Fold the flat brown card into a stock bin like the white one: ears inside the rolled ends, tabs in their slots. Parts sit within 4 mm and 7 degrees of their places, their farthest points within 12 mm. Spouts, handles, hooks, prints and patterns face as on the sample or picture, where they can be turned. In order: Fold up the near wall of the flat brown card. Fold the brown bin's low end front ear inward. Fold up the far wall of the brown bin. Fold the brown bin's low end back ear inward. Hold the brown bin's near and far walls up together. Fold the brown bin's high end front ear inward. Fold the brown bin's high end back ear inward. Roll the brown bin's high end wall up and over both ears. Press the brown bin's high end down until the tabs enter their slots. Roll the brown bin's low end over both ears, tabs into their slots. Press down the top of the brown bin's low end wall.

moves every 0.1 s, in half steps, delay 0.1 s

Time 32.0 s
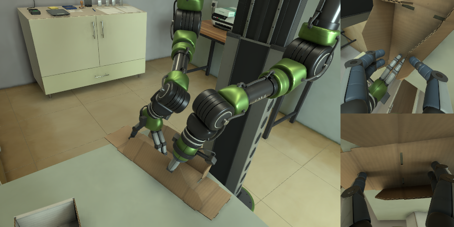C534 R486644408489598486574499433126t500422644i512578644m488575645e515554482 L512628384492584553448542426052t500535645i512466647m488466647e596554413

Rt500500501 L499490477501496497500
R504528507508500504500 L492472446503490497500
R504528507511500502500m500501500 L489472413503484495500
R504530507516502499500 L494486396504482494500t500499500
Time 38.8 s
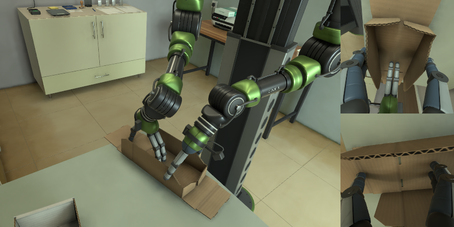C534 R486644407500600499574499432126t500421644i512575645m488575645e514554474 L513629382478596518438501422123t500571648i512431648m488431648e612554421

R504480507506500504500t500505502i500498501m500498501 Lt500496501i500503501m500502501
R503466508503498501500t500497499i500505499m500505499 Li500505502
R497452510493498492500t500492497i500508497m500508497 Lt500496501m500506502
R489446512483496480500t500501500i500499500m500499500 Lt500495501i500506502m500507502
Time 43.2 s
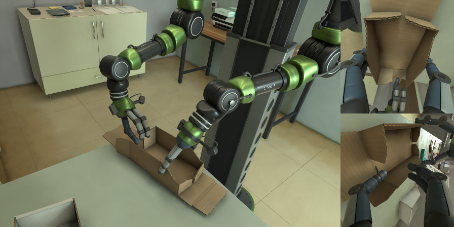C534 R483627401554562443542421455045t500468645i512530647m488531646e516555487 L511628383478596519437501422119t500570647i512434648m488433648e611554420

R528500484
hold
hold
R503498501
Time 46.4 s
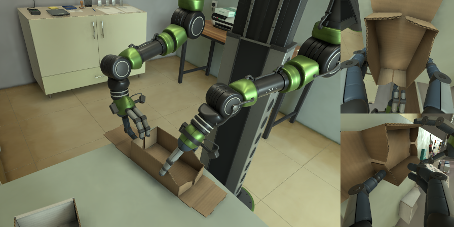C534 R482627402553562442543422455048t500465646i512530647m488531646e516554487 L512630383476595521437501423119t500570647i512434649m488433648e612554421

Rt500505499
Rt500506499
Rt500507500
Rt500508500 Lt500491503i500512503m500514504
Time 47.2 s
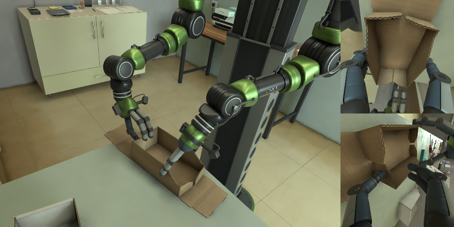C534 R483627402553562442542422455045t500468646i512530647m488531646e517555487 L512630383476595521437501423120t500571646i512435649m488433649e612554421

R460502558508528474500 Lt500475504i500523503m500526503
R450504570509532470500t500505499i500493499m500494499 Lm500525503
R447504573510534467500t500506499i500494499m500494499 Li500523503
R447504573510534467500t500502500i500499500m500498500 L503496501
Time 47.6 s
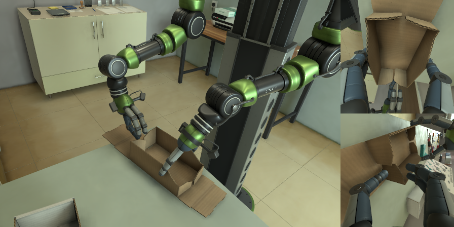C534 R477628410553557437523419446035t500473645i512524646m488526646e516555486 L512630383476595521437501422117t500570646i512436649m488435649e611554421

R449504574510534467500t500499501i500503501m500501501 L503490501501498502500
R451504574510534467500 L504478499503498503500
R451502574512534466500 L508468497504500507500
R451502574512534466500 L509460495508500510500
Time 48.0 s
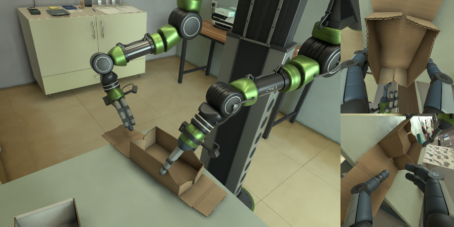C534 R468629423550550429495420440035t500473645i512525647m488525647e511554485 L512628383475594522438501422117t500570646i512436649m488435649e612554421

R451504574512534468500 L510454492511500513500
R451504574511534469500 L512452492513500514500
R452504569511534469500 L512454492511500513500
R455506566510534467500 L510458492510500511500
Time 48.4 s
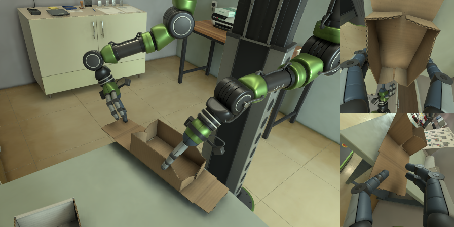C534 R459629435544546423468428439035t500473646i512526647m488525647e504554484 L513620382468591527437502422117t500570646i512436649m488435649e615553424

R465514554510532467500 L509468495508500510500
R478526535507532466500 L506480498
R494534515507532466500 L504492499503500503500
R508540497506532466500
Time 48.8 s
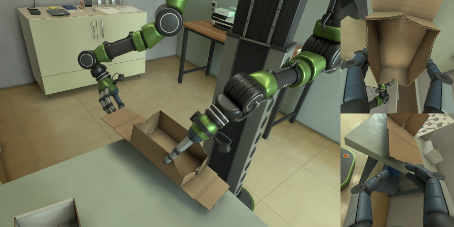C534 R453632443537542417443440444035t500473646i512526647m488525647e494552485 L514615381464588531437502422117t500570646i512436649m488435649e616553426

R522534484506528473500 L502498499
R537524471502520480500
R545510464500512487500
R543504464499508492500
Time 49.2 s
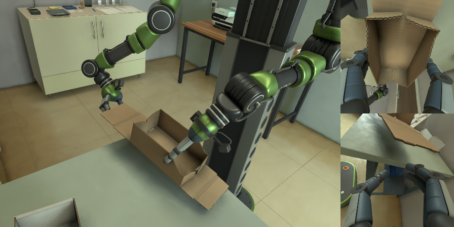C534 R456638440530539413426452453035t500473646i512526647m488525647e493552485 L514615381464588531437502422117t500570646i512436649m488435649e615553426

R531500475
R518498485
hold
hold
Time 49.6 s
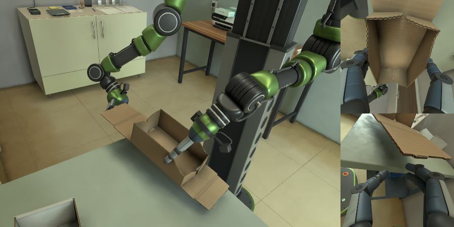C534 R461638436529538412424454455035t500473646i512526647m488525647e497552484 L514615381464588531437502422117t500570646i512436649m488435649e615553426

hold
hold
hold
hold
hold
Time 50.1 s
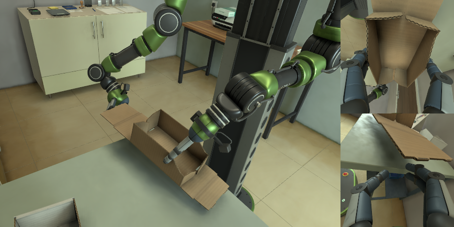C534 R461638435529538412424454455035t500473646i512526647m488525647e497552484 L514615381464588531437502422117t500570646i512436649m488435649e615553426

R503498501
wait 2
R511500490499496504500 L503522501
R520500478499492509500 L503546501
R528502469500488513500 L501560502499500498500
R530502469501486515500 L499558503496500495500
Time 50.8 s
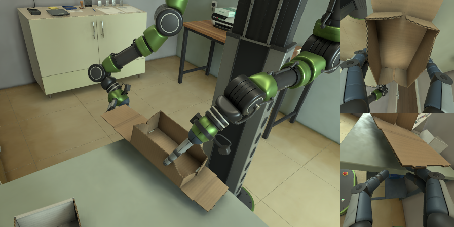C534 R463638433530538413426451453035t500473646i512526647m488525647e499553484 L514620381464588531437502422117t500570646i512436649m488435649e614553425

R530502469499486515500 L497546505490500491500
R530502469499486515500 L495536510487502486500
R530500469499486515500 L493528511483502482500
R528496469499484517500 L493524511483502482500
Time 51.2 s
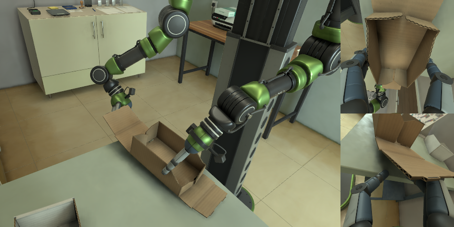C534 R468639428534541415435445447035t500473646i512526647m488525647e504554483 L513628381470591527437502422117t500570646i512436649m488435649e613554422

R526484472499480522500 L496516508487502487500
R525470473498474526500
R523462475498470530500
R523460475496468533500
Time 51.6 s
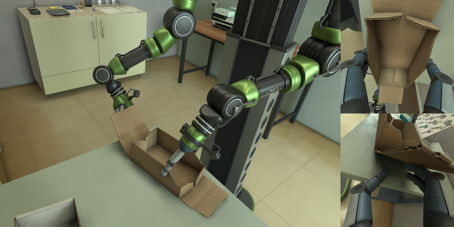C534 R472636423539545420450437440035t500473646i512526647m488525647e511554484 L513630382477595521437502422117t500570646i512436649m488435649e611554421

R523462475496466533500
R523464473494464534500t500496500i500504500m500504500
R525470475494464534500t500491500i500511500m500509500
R527476474494464532500i500513500m500509500
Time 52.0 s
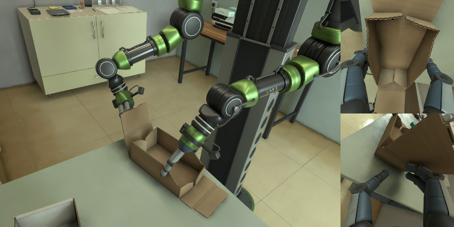C534 R476630419545552427476429434038t500471646i512526646m488527647e516555487 L512630382477595521437502423117t500570646i512436649m488435649e611554421

R527482474494464532500i500513500
R527484474494462532500i500510500
R525488475496462531500
R521490476498464530500i500505500
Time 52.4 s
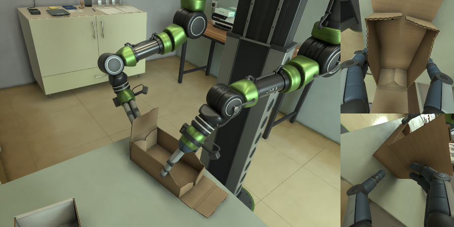C534 R480627415549559436504425434054t500465646i512537646m488535647e519554489 L512630382477595521437502423117t500570646i512436649m488435649e611554421

R518492477498464532500i500503500
R515496476498464532500
R515500476498462532500i500501501
R517506475498462530500i500500501
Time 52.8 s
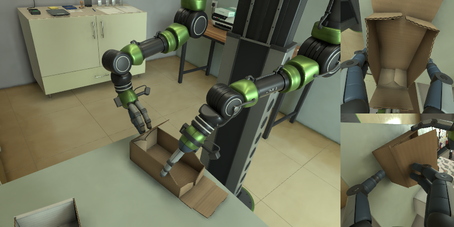C534 R483626411551567446532427439055t500464646i512540646m488534646e519554490 L512630382477595521437502423117t500570646i512436649m488435649e611554421

R517508475496466527500i500496500
R514508478496470520500i500495500
R508506487498480513500m500502501
R504504494
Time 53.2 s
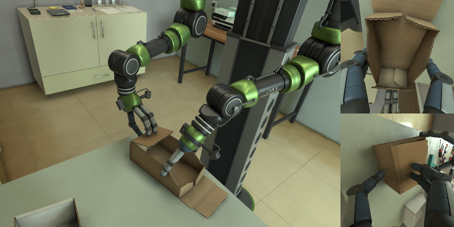C534 R485627407550573454553432449054t500464646i512537646m488535646e518554489 L512630382477595521437502423117t500570646i512436649m488435649e611554421

hold
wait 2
Lt500488503i500511502m500513503
Lt500499500i500500501m500500501
Rm500499500 Lt500501500i500499500m500499500
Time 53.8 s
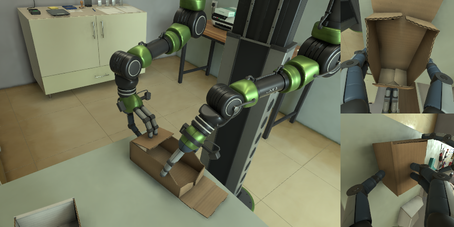C534 R485628407550574456555433451054t500464646i512535647m488536647e518554489 L512630382477595521437502423118t500570646i512435649m488434649e611554421

Lt500501501i500498501m500499501
Lt500502501
Rm500499499 L501502504
Li500501500m500501500
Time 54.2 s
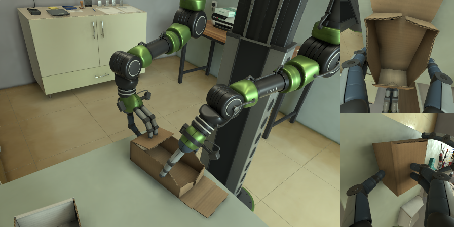C534 R485628407550574456555433451054t500464646i512535647m488536647e518554489 L513630382476595521437501423126t500574645i512432649m488431649e612554421

L501502502
Rm500499500 Lt500498501i500501500m500501500
Lt500500501i500492497m500493497
Lt500501500i500491496m500492497
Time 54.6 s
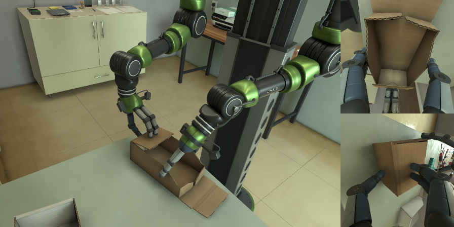C534 R485628407550574456555433451054t500464646i512535646m488535646e518554489 L513630382476595520437501423126t500575646i512431649m488431649e612554421

Ri500499500 Li500493497
Lt500499500i500498499m500498499
Lt500498500i500501500m500501500
Rm500499501
Lt500498501
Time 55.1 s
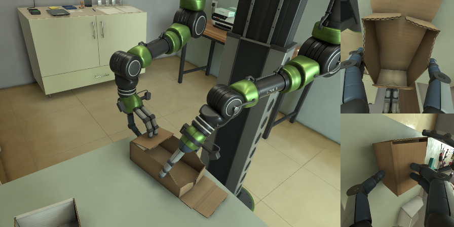C534 R485628407550574456555433451054t500464646i512535647m488535646e518554489 L512630382476595521437501423126t500576645i512426646m488425646e612554421

Lt500498501
Lm500501501
R503500501501500502500 L501496502t500497501
R502502499501500504500 L497488505m500502501
R504506499507500508500 L496486506
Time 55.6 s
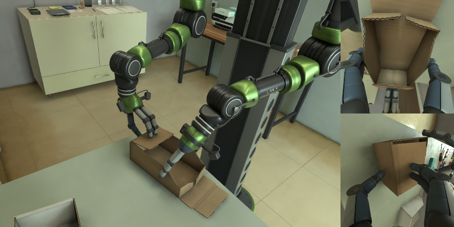C534 R485628407550574456556433451053t500464646i512535647m488535647e518554490 L512630382476595521437501423126t500575645i512426646m488425646e612554421

R506510498517500518500
R506514498524500526500 L499492503m500502501
R508518497527500531500
R506520498531500534500 Lt500500501
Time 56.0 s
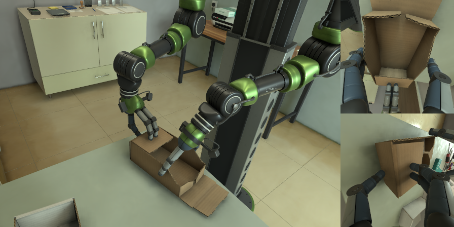C534 R485629407542583462562444445055t500464646i512536646m488537647e518554489 L512629383476595521437501423126t500574646i512426646m488426647e612554421

R508526497533502535500m500497500 Lt500501500m500501500
R509534497536502536500t500505500i500500501m500499500 Lm500500499
R511540494536502536500i500500502m500500501
R513548494538500538500t500508500i500499502
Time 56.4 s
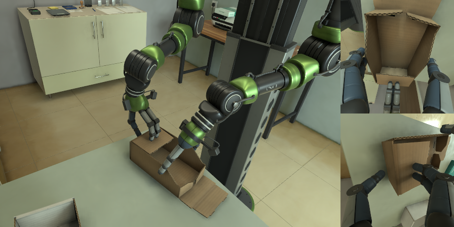C534 R485630408527593475569463438056t500466646i512540645m488540646e516555486 L512628384476595521437501423126t500576645i512426646m488426646e612554421

R506520492533500535500t500504499i500496501m500496501
R504514499528500533500i500495500m500495500 L502502499m500501501
R503514503525500530500t500503499i500493500m500493500 Li500501501
R501512504518500523500t500504500i500494500m500494500 L501502504
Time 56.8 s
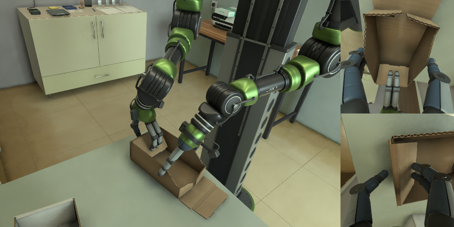C534 R486635406508599493574489434047t500472645i512536646m488536646e514554479 L512629382476595521437501423126t500575645i512425646m488425646e612554421

Rt500504500i500495500m500495500 Lm500502501
R499504503506500506500t500504500i500496500m500496500
Rt500504500i500496500m500496500 Lm500502501
Ri500496500m500496500 L501502502
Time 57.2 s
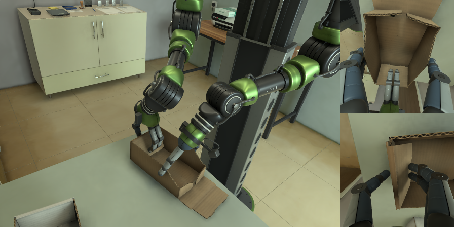C534 R486636407500600500575500434037t500476645i512531646m488531646e514554476 L512629383476595521436501423126t500576645i512425646m488425646e611554421

Rt500503500i500496500m500496500 Lt500498500
Rt500503499i500496499m500496499
Rt500503499i500496499m500496499 Lm500503501
Rt500503499i500496499m500496499 Lt500498501
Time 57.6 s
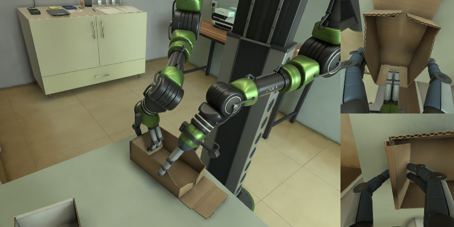C534 R485636407500600500575500434030t500480644i512528646m488528646e514554475 L512629383476595521436501423126t500575645i512425646m488425646e611554421

Ri500496500
hold
Rt500501500m500497500 Li500502500
Ri500496500m500497500
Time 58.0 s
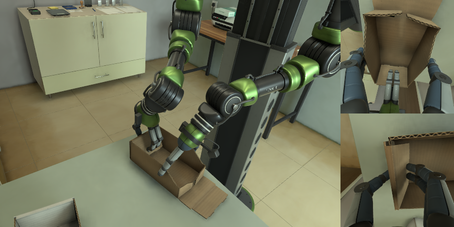C534 R485636407500600500575500434027t500482644i512526646m488526646e514554475 L512629383476595521436501423126t500575645i512425646m488426646e611554421

Rt500502500m500496500 Lt500499501
Rt500503499i500495499m500495499
Rt500504499i500494499m500494499
Rt500505499i500494499m500494499 Li500500501
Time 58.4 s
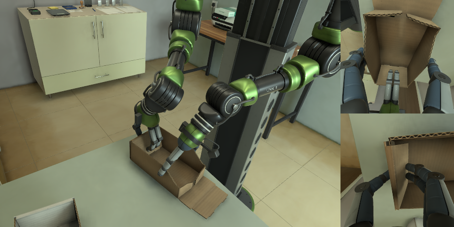C534 R485637407500600500575500434024t500484644i512525646m488524646e514554475 L512629383476595521437501423126t500576645i512427646m488426646e612554421

Rt500505499i500493499m500494499 Lt500498501
Rt500506498i500493498m500494498
Rt500508498i500493498m500493498
Rt500508497i500493498
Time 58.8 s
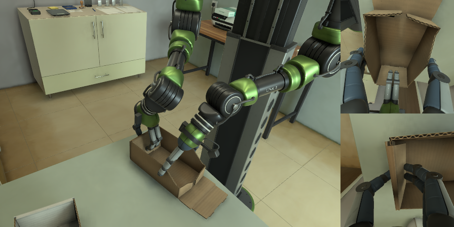C534 R485637407500600500575500434017t500486643i512521646m488520645e514554476 L512629383476595521436501423126t500576645i512426647m488426646e612554421

Rt500509497m500494499
Rt500509497i500493499m500494499 Lt500497501
Rt500510496i500493498 Lm500503501
Rt500511496i500493498m500494498
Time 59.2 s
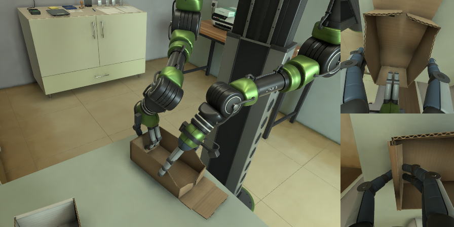C534 R485637407500600500575501434010t500489643i512517645m488516645e514554476 L512629383476595521436501423126t500575645i512426647m488426646e612554421

Rt500512496i500493498m500493498
Rt500512495i500492498m500493498
Rt500512495i500492498m500493498
Rt500513494i500491497m500492498 Lm500502502
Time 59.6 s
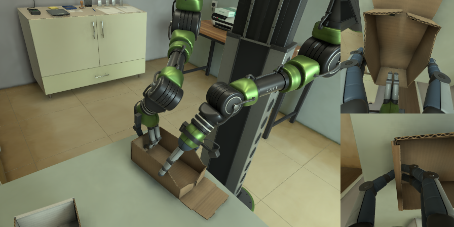C534 R485637407500600500575501434005t500492643i512514645m488513645e514554476 L512629382476595521437501423126t500575645i512426647m488427647e612554421

R504502499t500514493m500491497 Li500502500
R502506499t500515493i500490496m500491497
R502508499t500516492i500489496m500490496 Lm500503501
R502512499t500517492
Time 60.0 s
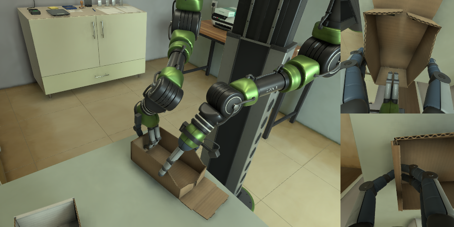C534 R485637407499600500575501434004t500492643i512513645m488513645e514554476 L512629383476595521437501423126t500575645i512427647m488426647e612554421

R500516500t500517491i500488495m500489495
R500518500t500518491 L499502503i500499500
R500518500i500486494m500487495 Lt500497502m500502500
Li500499500
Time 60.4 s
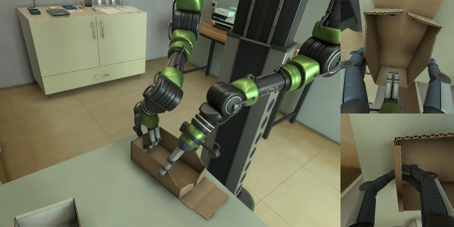C534 R485638407499600500575500434003t500493642i512513645m488513644e514554475 L512629383476595521437501423126t500576645i512427647m488427647e611554421

Rt500519490i500485494m500485494 Lt500496502
Lt500495502m500501500
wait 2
R502512499t500510496i500492498m500492498 Lt500498500i500508500m500501500
R502504499499500498500t500500501i500499500m500499500 Lt500497501i500502501m500502501
R500494500496500493500t500499500i500501500m500501500 Lt500493503i500502501m500505502
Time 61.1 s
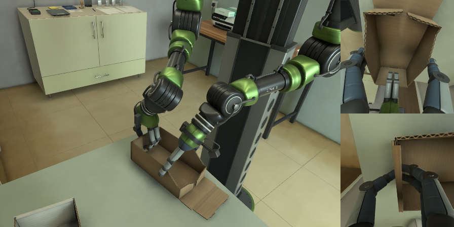C534 R485637407500600500575500434004t500492642i512514645m488513644e514554475 L512629383476595520437501423126t500576645i512430647m488427647e612554421

R501480502489500487500t500498500i500503500m500503500 Lt500491503m500506502
R499464503480500479500t500497499i500503500m500503500 Lt500491503i500504502
R499448503473500471500 Li500505502
R499440504469500466500i500501499m500501499 Lm500505501
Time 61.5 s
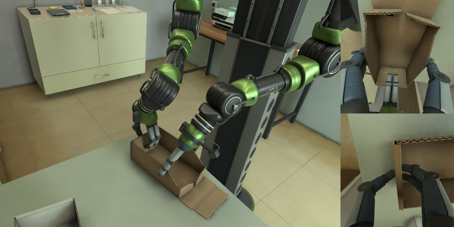C534 R485634407508599493574489434013t500487643i512518645m488517645e515554481 L512629382476595521437501422125t500572646i512429648m488429647e612554421

R499440504467500465500t500502499 Lt500494502i500504501m500506502
R499446504467500465500i500499499m500499499 Lt500492502i500505501m500507502
R498450501467500465500t500504498
R500456500466500463500t500505498i500498500m500498500
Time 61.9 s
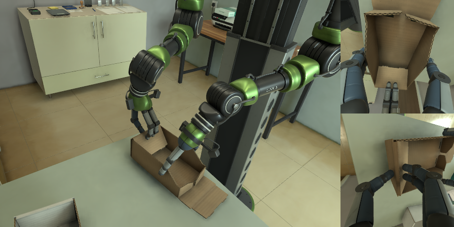C534 R485625407529592475569462438016t500485643i512519645m488518644e517554489 L512629383476595521436501423124t500571646i512431648m488430647e612554421

R505460496466500463500t500506498i500498500m500497500
R513472489467500465500t500508497i500498500 Lm500507502
R523484482467500465500t500498501i500500501m500500501
R528496478469500466500t500492503i500502502m500503502
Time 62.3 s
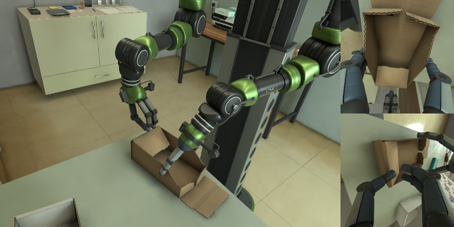C534 R487618405547578458558437448008t500490641i512517645m488515644e519554491 L512629383476595521437501423123t500571646i512431648m488430647e612554421

R528502478470500468500t500490504i500503502m500504502
R520512485480500477500t500492502
R513520494i500502500
R506522498t500498501m500502500
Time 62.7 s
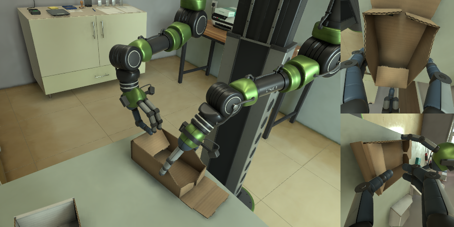C534 R491619402559561448546421459022t500480645i512519647m488519646e519554490 L512629383476595521437501423123t500571646i512431648m488430647e612554421

R503522501t500499501i500501500m500501500
R503524501t500497501
R503528501t500494502
R504526499t500491502
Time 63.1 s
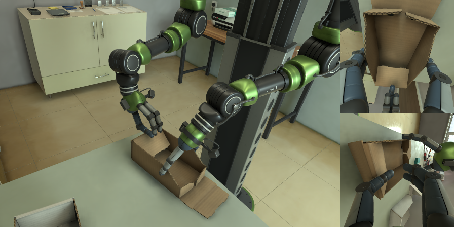C534 R491621402559561447546421459016t500487643i512520646m488520646e518554490 L512629383476595520436501423123t500571646i512431648m488430647e611554421

R504524499t500487504
Rt500483505
R504520499t500479506
Rt500476506
